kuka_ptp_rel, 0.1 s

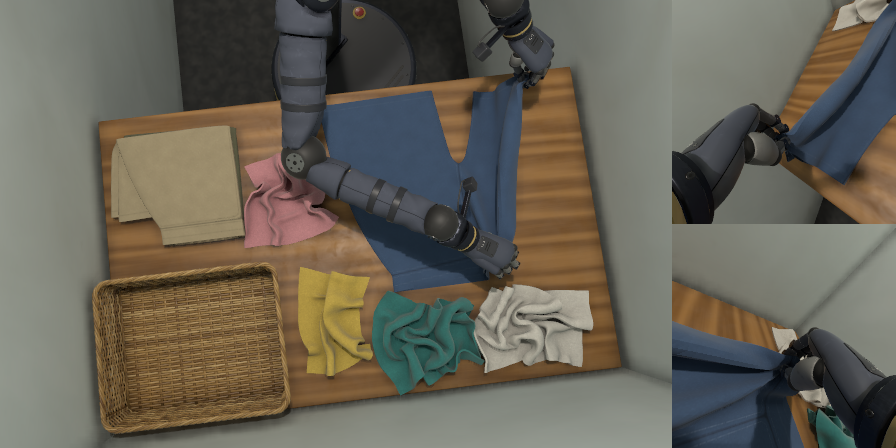R joints 40 47 -32 80 55 -38 1, 702 -346 69, 39 9 -92, 89 21 40, 0, tips 12 50 120, 19 61 125, 2 61 126, -13 54 122, -28 56 110. L joints 34 -6 -43 115 -14 -114 41, 489 -11 119, 10 1 -100, -99 -9 -10, 0, tips 18 -53 119, 23 -64 127, 3 -54 124, -13 -51 122, -28 -54 109. Torso joints 640. Base. Camera 430 -604 1169, -6 8 -100, 79 62 0

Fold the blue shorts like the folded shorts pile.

R: PTP_REL {A1 1.31, A2 -1.57, A3 -0.48, A4 -1.85, A5 0.17, A6 0.19, A7 -0.97}
L: PTP_REL {A1 0.07, A2 0.55, A3 0.84, A4 -0.25, A5 0.50, A6 0.61, A7 -0.31}
SET_base({forward -4.8, left 0.0, turn_left -0.80})
